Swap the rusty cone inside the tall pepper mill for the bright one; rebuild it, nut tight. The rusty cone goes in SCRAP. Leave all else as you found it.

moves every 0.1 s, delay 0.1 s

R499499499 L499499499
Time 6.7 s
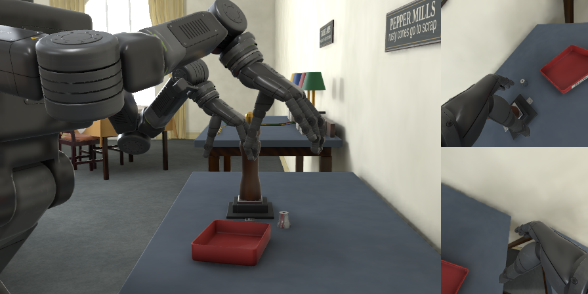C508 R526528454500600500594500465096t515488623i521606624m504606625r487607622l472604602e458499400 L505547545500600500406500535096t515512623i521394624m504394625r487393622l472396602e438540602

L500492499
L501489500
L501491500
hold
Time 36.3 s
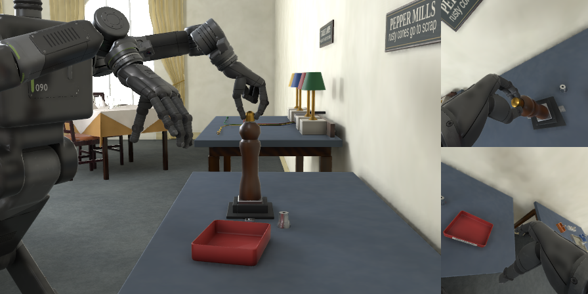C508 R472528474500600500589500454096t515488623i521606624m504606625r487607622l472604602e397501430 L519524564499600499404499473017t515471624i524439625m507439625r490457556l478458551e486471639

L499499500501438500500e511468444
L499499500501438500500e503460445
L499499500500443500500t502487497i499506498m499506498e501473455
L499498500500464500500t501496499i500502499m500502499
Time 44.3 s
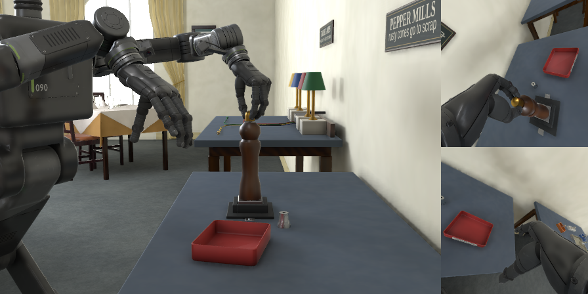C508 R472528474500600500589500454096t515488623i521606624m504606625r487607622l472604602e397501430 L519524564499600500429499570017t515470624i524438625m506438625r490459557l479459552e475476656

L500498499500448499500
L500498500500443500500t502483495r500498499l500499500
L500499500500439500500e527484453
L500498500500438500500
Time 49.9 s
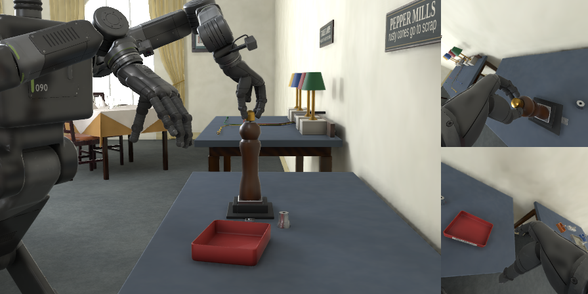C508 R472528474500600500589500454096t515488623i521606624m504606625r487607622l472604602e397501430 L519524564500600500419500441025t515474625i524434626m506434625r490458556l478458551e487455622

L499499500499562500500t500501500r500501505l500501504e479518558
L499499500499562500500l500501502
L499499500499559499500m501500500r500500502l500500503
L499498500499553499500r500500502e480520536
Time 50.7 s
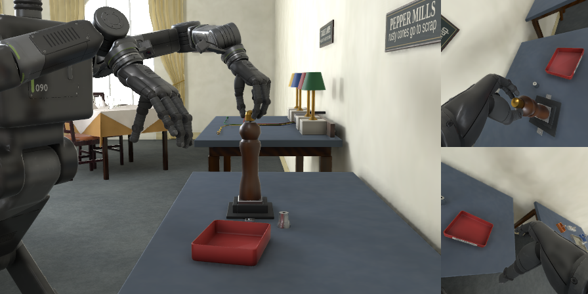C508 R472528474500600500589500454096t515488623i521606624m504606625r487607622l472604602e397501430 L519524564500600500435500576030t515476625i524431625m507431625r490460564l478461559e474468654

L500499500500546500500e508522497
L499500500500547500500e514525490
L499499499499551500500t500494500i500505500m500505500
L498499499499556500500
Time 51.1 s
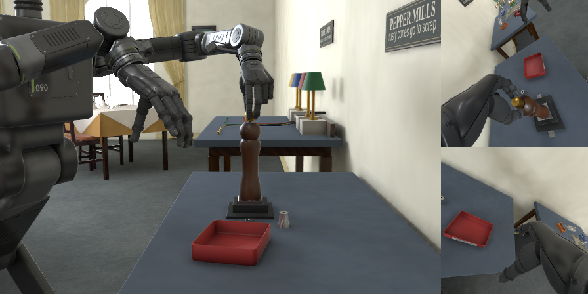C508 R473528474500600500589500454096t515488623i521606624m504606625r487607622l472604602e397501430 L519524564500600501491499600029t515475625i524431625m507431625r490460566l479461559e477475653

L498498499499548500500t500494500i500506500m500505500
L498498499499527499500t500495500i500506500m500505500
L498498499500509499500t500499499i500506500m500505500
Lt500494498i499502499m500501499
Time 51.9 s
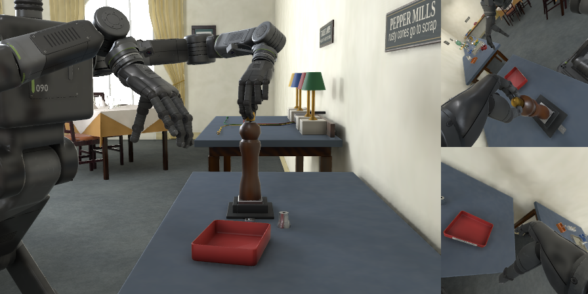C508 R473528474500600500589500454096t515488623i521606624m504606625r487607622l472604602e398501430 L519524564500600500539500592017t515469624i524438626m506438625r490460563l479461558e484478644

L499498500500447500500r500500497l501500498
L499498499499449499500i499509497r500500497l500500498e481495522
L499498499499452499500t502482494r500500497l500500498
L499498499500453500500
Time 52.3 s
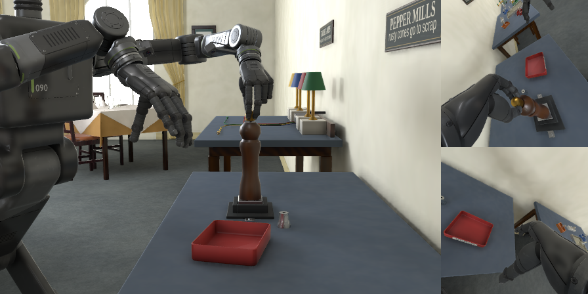C508 R472528474500600500589500454096t515488623i521606624m504606625r487607622l472604602e397501430 L519524564500600500473500596017t514469624i524438625m506437625r490460560l479461555e477478654

L500498499500453500500r500499497l500499498
L500498499500452500500
L500498499500450500500
L500498499500447500500t503482494r499499499l500499499
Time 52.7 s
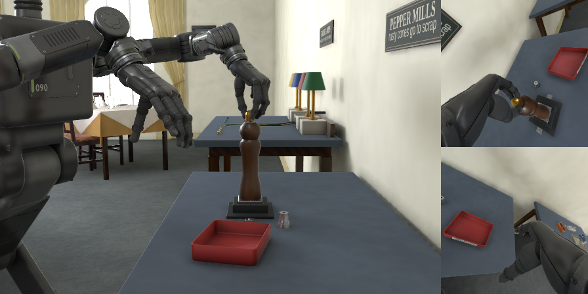C508 R472528474500600500589500454096t515488623i521606624m504606625r487607622l472604602e397501430 L519524564500600501421499561017t514469624i524438625m506438625r491459557l479460552e475476655

L500498499500444500500
L500498500500440500500
L500499500500438499500r500498499l500499499e527486447
L500499500501438500500e524484443
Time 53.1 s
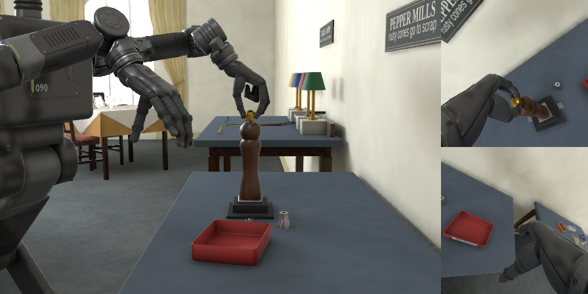C508 R472528474500600500589500454096t515488623i521606624m504606625r487607622l472604602e397501430 L519524564499600499401499490017t515469624i524438625m506438625r490458556l478459552e483472643

L499499500501437500500e517473443
L498499500501438501500e509464443
L498498501501438501500e502461446
L499498501501446500500e499470455
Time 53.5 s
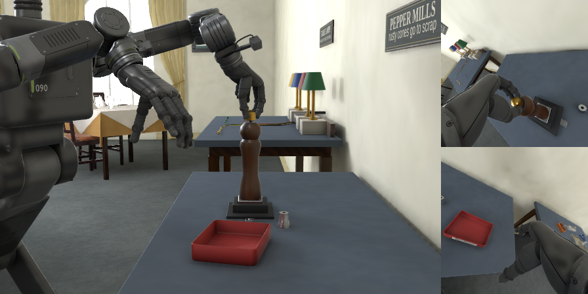C508 R472528474500600500589500454096t515488623i521606624m504606625r487607622l472604602e398501430 L519524564500600500441500420017t515469624i524438625m506438625r490457556l478458551e490463622

L499496501500467500500e497480473
L499496501e497489489
hold
L499498501
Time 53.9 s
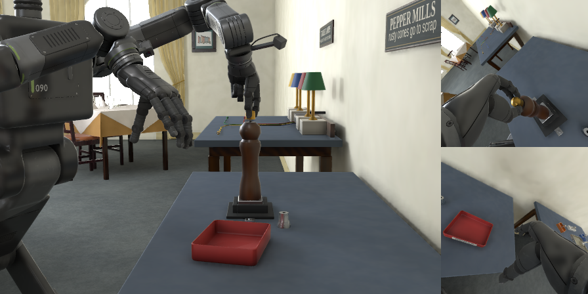C508 R472528474500600500589500454096t515488623i521606624m504606625r487607622l472604602e397501430 L519523564500600500476500403017t515469624i524438625m506438625r490457556l478458551e489454610

hold
hold
L499487500
L498476498500501500500
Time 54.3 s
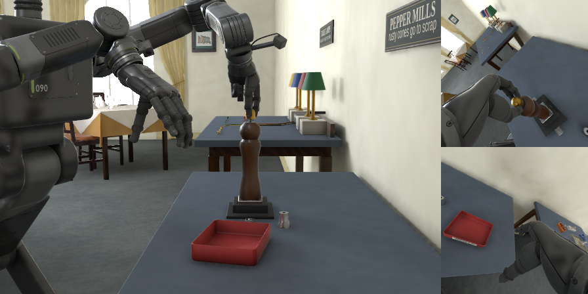C508 R472528474500600500589500454096t515488623i521606624m504606625r487607622l472604602e397501430 L519523564500600500476500403017t515469624i524438625m506438625r490457556l478458551e489453610

L495472488500506500500
L492480477500513500500
L491495470501517500500
L491509469501519500500
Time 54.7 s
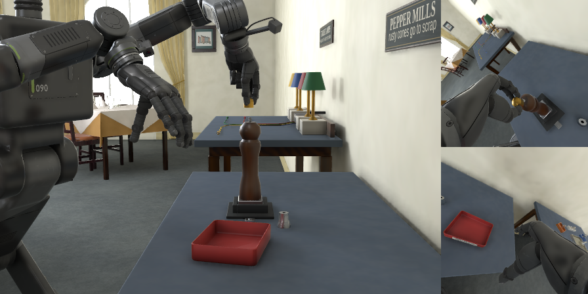C508 R472528474500600500589500454096t515488623i521606624m504606625r487607622l472604602e398501430 L518514558500600500465500406016t515469624i524438625m506438625r490457556l478458551e488450608

L491520471500520500500e503504481
L492525474499520500500e503506483
L493530477499520500500
L495535480500519500500
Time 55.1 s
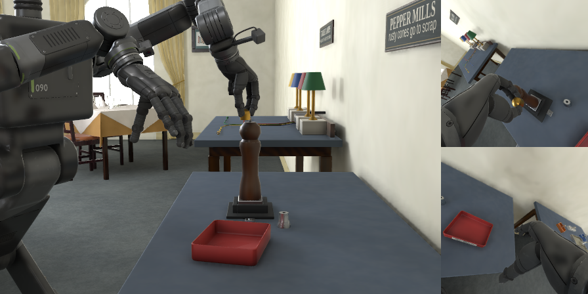C508 R472528474500600500589500454096t515488623i521606624m504606625r487607622l472604602e397501430 L515522547500600500442500419016t515469624i524438625m506438625r490457556l478458551e489451601

L496539482500519500500
L497543484500520500500
L497544486499520500500e506519490
L498544486499519499500
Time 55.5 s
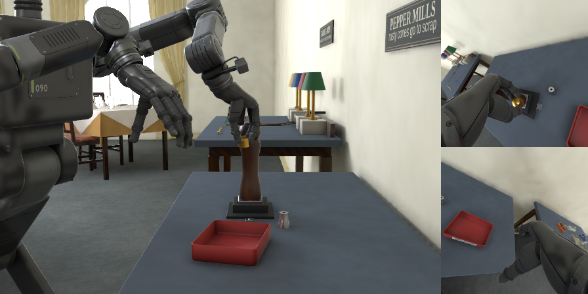C508 R472528474500600500589500454096t515488623i521606624m504606625r487607622l472604602e398501430 L514539540499600501422500437016t515469624i524438625m506438625r490457556l478458551e491458596

L498544486499519499500
L497545486500520500500
L497546486500520500500e506533494
L498547487499519500500e506538496
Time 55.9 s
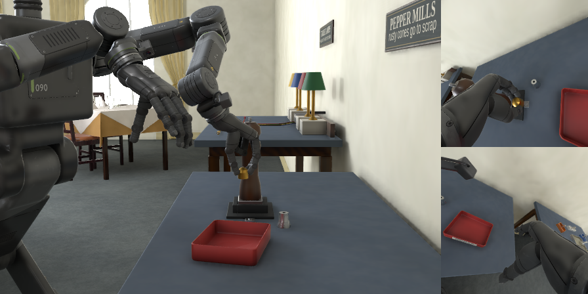C508 R472528474500600500589500454096t515488623i521606624m504606625r487607622l472604602e397501430 L513557534500600501408500460016t515469624i524438625m506438625r490457556l478458551e493467592

L498549490499515500500t501483495i498509497m500509496e505543499
L499549493499511500500e502544496
L499542497
L499532499500502499500
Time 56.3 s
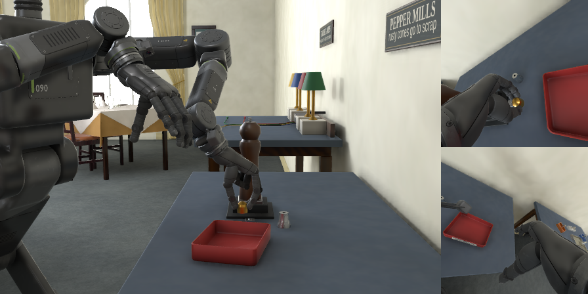C508 R472528474500600500589500454096t515488623i521606624m504606625r487607622l472604602e398501430 L512576530499600500402500478016t515469624i524438625m507438625r490457556l478458551e495483590

L499520501
L499511500
L500504501499500500500
hold
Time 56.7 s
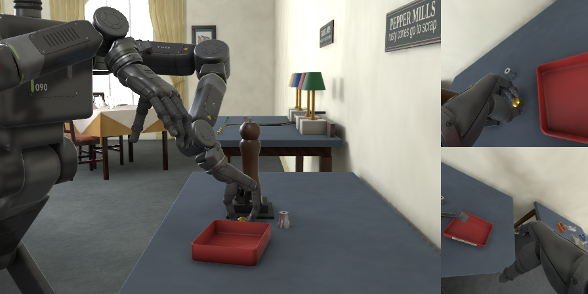C508 R472528474500600500589500454096t515488623i521606624m504606625r487607622l472604602e397501430 L512583530500600501402501479016t515469624i524438625m507438625r490457556l478458551e495490588

hold
L500499500
hold
hold
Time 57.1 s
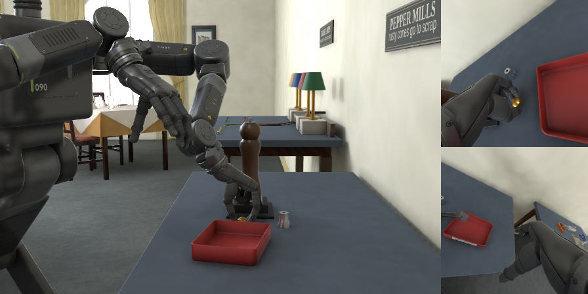C508 R472528474500600500589500454096t515488623i521606624m504606625r487607622l472604602e397501430 L512583530500600500402500479017t515469624i524438625m507438625r490457556l478458551e495490589

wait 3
Lt503483495
hold
hold
Lt501492498i499504499m500504498
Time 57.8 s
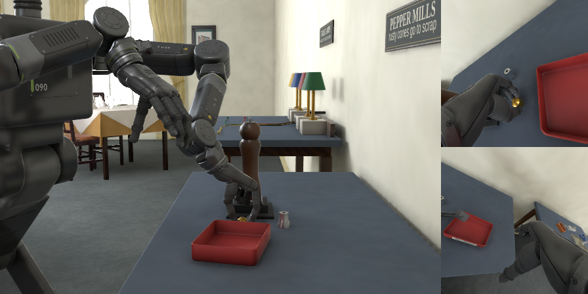C508 R472528474500600500589500454096t515488623i521606624m504606625r487607622l472604602e397501430 L512583529500600500402500479017t515469624i524438625m507438625r490457556l478458551e495490589

Lt499500500i500499500m500499500
Lt500501500
Lt500502500i500498500m500499500
L499499501t500502500i500498500m500498500
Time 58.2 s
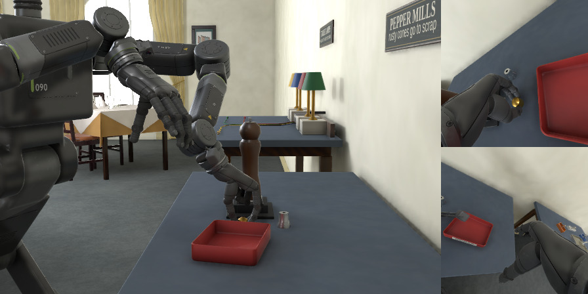C508 R472528474500600500589500454096t515488623i521606624m504606625r487607622l472604602e397501430 L513583529500600500402500479020t514471625i524437625m506436625r490457556l478458551e495490589

Lt500503500i500497500m500497500
Lm500497500
Lm500499500r500501502l500501501
Lr500504504l501502505
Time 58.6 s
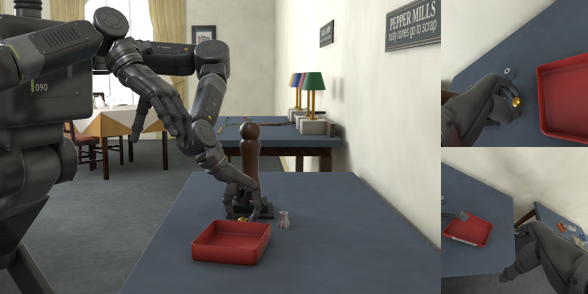C508 R472528474500600500589500454096t515488623i521606624m504606625r487607622l472604602e397501430 L512583529500600500402500479026t514474625i524434625m507433625r490457556l478458551e495490589

Lt501500500i499500500r500501505l500501503
L499492501t501505500i499494500m500495500r500501503l501502505
L499482501t501506500i500493500m500493500r500499504l501501504
L500468502500501500500i500494500
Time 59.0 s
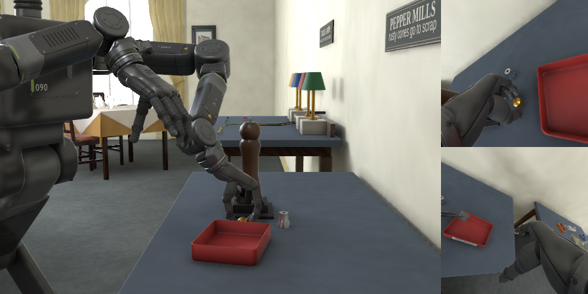C508 R472528474500600500589500454096t515488623i521606624m504606625r487607622l472604602e397501430 L512582530500600500402500479031t515476625i524430625m507430625r490459561l479460556e495490589

L502455504500503500500t500500499i500501500m500501500r500500503l500500502e502470516
L505447508500505500500t500504500i500496500m500497500e501464522
L507443510500508500500t500510500i500491500m500491500r500500502l500500501e499462528
L508445513500510500500t500515500i500485500m500485500r500501502e497465532
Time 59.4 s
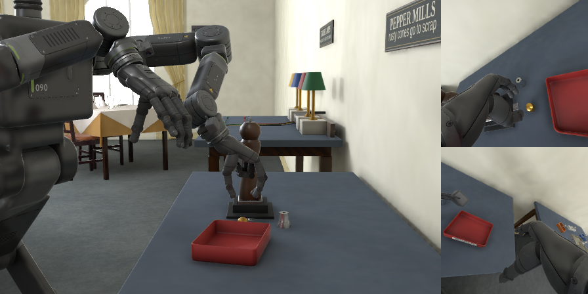C508 R472528474500600500589500454096t515488623i521606624m504606625r487607622l472604602e397501430 L514564531500600500401500484040t515481624i524425625m507426625r490459564l479461559e496479595

L508445516500511500500t500516500i500485500m500484500e494468537
L507447520500511500500e491469540
L506449525500512500500t500502500i500499500m500499500
L506450529500514500500t500497500i500503500m500504500
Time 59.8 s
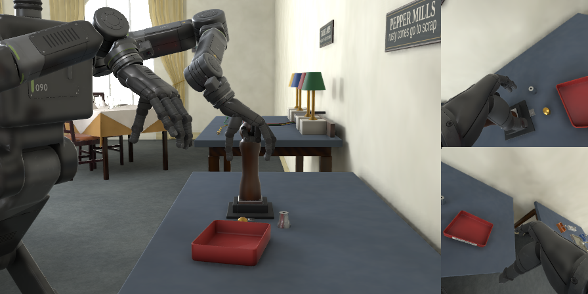C508 R472528474500600500589500454096t515488623i521606624m504606625r487607622l472604602e397501430 L517544538500600500400500499074t515498624i524409626m507409625r490460566l479461559e493466609

L504453534500514500500
L503457538500515500500
L502461542501515500500
L501474540501514500500e475505552
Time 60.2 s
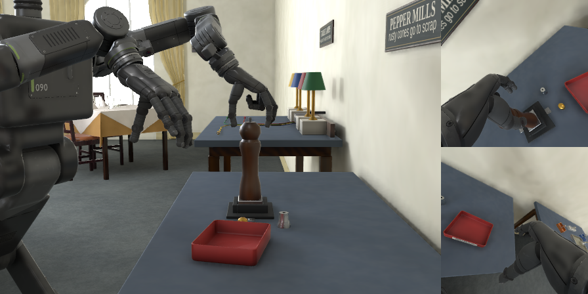C508 R472528474500600500589500454096t515488623i521606624m504606625r487607622l472604602e397501430 L519526552500600500402500518067t515494624i524412626m507413625r490460566l479461559e486460631

L500490535500512500500e478512542
L500509524500508500500t500499500m500501500e486513527
L500523512500504500500t500494500i500503500m500503500r500500499l500500499
L499527503t500498500i500502500m500502500r499500500l501500500
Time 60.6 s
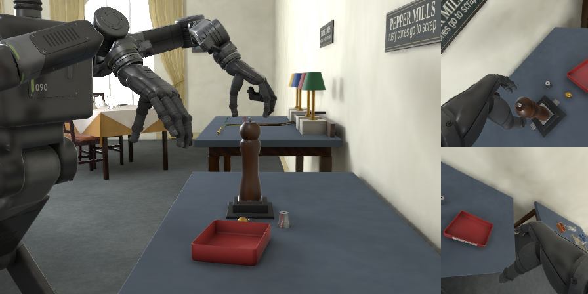C508 R472528474500600500589500454096t515488623i521606624m504606625r487607622l472604602e397501430 L520524564500600499405501532066t515494624i524412626m507413625r490460566l479461559e478464648

L498527499t500496500i500502500m500503500
L499518499t500501500m499500500l500500501
Lm500499500
L499501500500500500500t500501500m500499500r501500500
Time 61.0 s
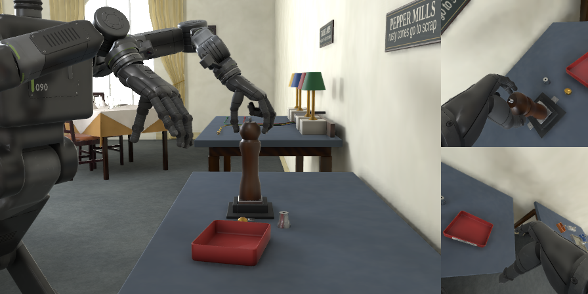C508 R473528474500600500589500454096t515488623i521606624m504606625r487607622l472604602e397501430 L520533564500600500406500533061t515491624i524415626m506416625r489460566l479461560e479468648

Lm500501500
Lt500495500i500505500m500505500
Lm500505500
Li500505500m500505500
Lt500496500i500505500m500505500
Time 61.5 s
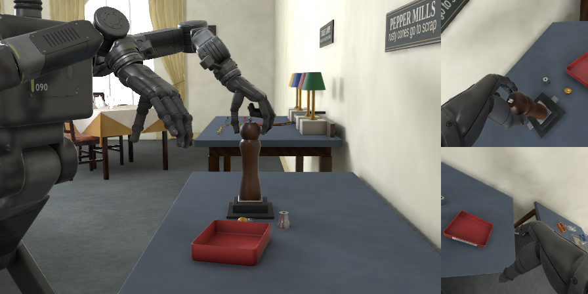C508 R473528474500600500589500454096t515488623i521606624m504606625r487607622l472604602e397501430 L520534564500600500406500533055t515488625i524419626m506419626r490460566l479461560e479468648

Lt500501500i500505500m500505500
Li500505500m500502500
Lt500495499i500501499m500502499
Lt501486499i499503500m500503499r500500498l500500498
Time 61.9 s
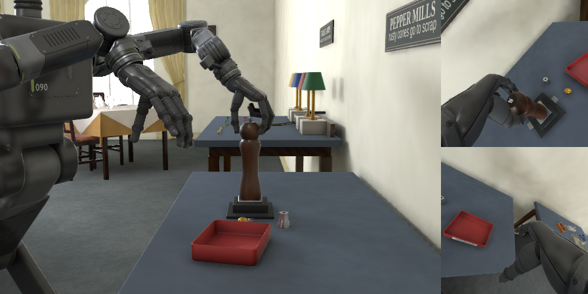C508 R473528474500600500589500454096t515488623i521606624m504606625r487607622l472604602e397501430 L520534564500600500406500533051t515489625i524424626m506423626r490460566l479461560e479468648

Lt501480498i499506499m500507498r500500497l501500497
Li499508499m500509498
Lt501482497i499510498m500511497r500500497l501499497
Lr500500497
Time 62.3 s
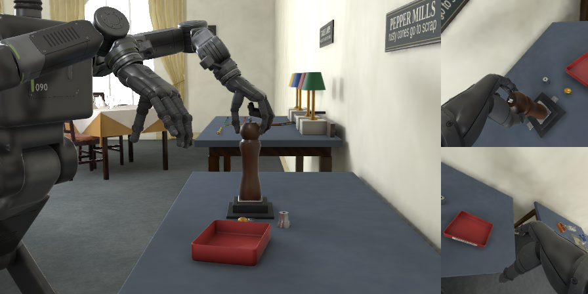C508 R472528474500600500589500454096t515488623i521606624m504606625r487607622l472604602e397501430 L519534564500600500406500533048t515485625i524423625m506423625r491460564l479461557e479468648

Lr500500497l500500498
Lt501481497m500510498r500500497l500500498
hold
L499495500i499508499r499499497l500499498
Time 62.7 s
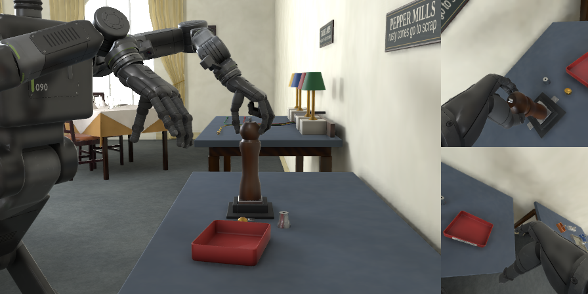C508 R473528474500600500589500454096t515488623i521606624m504606625r487607622l472604602e397501430 L520534564500600500406500533047t515486624i524424625m506424625r491460560l479460554e479468648

L499485500
L499471500
L499456500r500499499l500499498
L501449501500501500500
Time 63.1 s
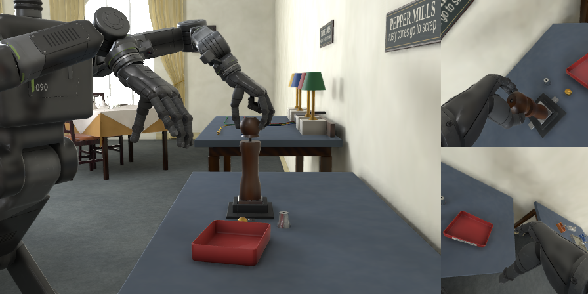C508 R473528474500600500589500454096t515488623i521606624m504606625r487607622l472604602e397501430 L520529564500600500406500533047t515486624i524424625m506424625r490459558l479459552e478467649

L511458505500506500500
L523478510501512500500r500499499
L533506513501517500500
L536527514500519500500
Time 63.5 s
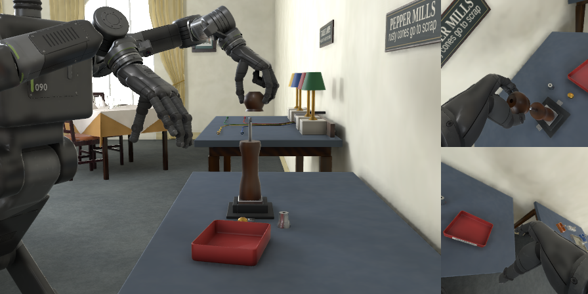C508 R472528474500600500589500454096t515488623i521606624m504606625r487607622l472604602e397501430 L524514566500600500408500540047t515486624i524424625m506424625r490458557l478458551e476464651

L535540513500520500500
L531544511500521499500e505514498
L527547508499521499500
L523549506499520499500
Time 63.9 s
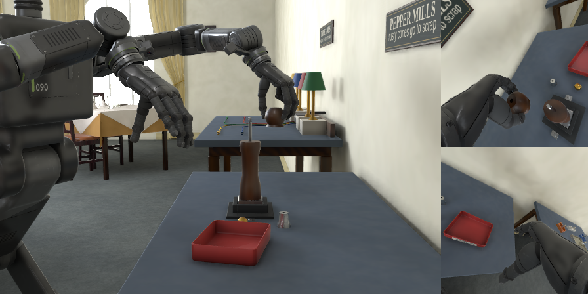C508 R473528474500600500589500454096t515488623i521606624m504606625r487607622l472604602e397501430 L538527571499600501422499563047t515486624i524424625m506424625r490458556l478458551e477471652

L518553503500520499500
L515554501500520499500
L512555500500520499500
L510555499500519499500
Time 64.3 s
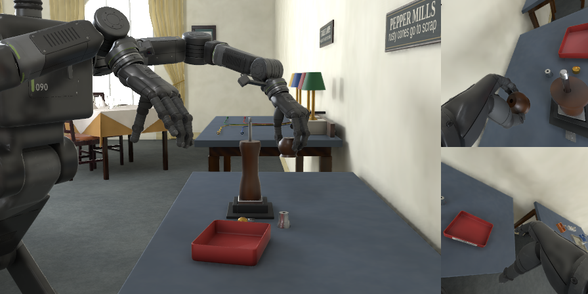C508 R473528474500600500589500454096t515488623i521606624m504606625r487607622l472604602e397501430 L546548573499600500442500581047t515486624i524424625m506424625r490458556l478458551e482478647

L507556499500515499500e513532478
L505554499500511499500e510531479
L502543499500506499500e506526484
L500532499e503520489
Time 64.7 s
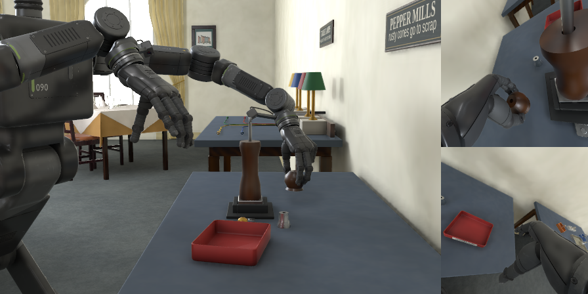C508 R473528474500600500589500454096t515488623i521606624m504606625r487607622l472604602e397501430 L550570572500600500460500592047t515486624i524424625m506424625r490458556l478458551e487491639

L499519500
L499511500
L499503500
L499500499
